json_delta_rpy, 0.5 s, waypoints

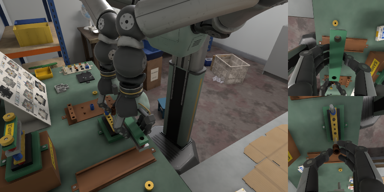R 489 87 162, 1 0 -100, -98 22 -1, 16, tips 0 -17 145, 23 12 146, 0 17 147, -23 13 146. L 529 269 203, 0 1 -100, 98 -21 0, 25, tips 0 21 144, 23 -22 146, 0 -22 146, -23 -22 146. Base. Camera 750 564 600, -54 -61 -58, -75 66 0

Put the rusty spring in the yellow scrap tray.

{"right": {"position": {"x": 5.3, "y": -75.8, "z": 25.1}, "rotation": {"roll": -0.7, "pitch": -0.8, "yaw": -8.6}, "grip": 0.00, "thumb": {"thumb_x": 0.0, "thumb_y": 9.4, "thumb_z": -4.1}, "index": {"index_x": 0.0, "index_y": -2.8, "index_z": -1.6}, "middle": {"middle_x": 0.0, "middle_y": -7.3, "middle_z": -2.7}, "ring": {"ring_x": 0.0, "ring_y": -2.5, "ring_z": -1.6}}, "left": {"position": {"x": 0.0, "y": -0.2, "z": 2.6}, "rotation": {"roll": 0.1, "pitch": 0.0, "yaw": 0.0}, "grip": 0.09, "thumb": {"thumb_x": 0.0, "thumb_y": -34.4, "thumb_z": -18.2}, "index": {"index_x": 0.0, "index_y": 22.5, "index_z": -8.9}, "middle": {"middle_x": 0.0, "middle_y": 22.2, "middle_z": -8.7}, "ring": {"ring_x": 0.0, "ring_y": 22.4, "ring_z": -9.5}}, "base": {"forward": -0.6, "left": -0.1, "turn_left": 0.0}}
